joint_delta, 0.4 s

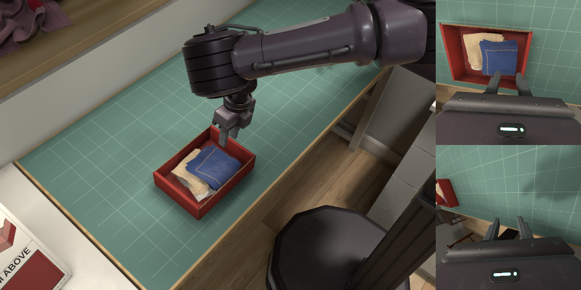R joints 4 57 -25 85 -68 1 -92, 367 -290 122, 0 54 -84, 0 -84 -54, 39. L joints 70 43 -113 97 -59 -24 -38, 399 233 116, 3 12 -99, 1 -99 -12, 35. Torso joints 921. Base. Camera -25 783 979, 39 -47 -79, -74 -67 3

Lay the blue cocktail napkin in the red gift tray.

R502499499498499500499500 L512594495606544455481505 B500500500
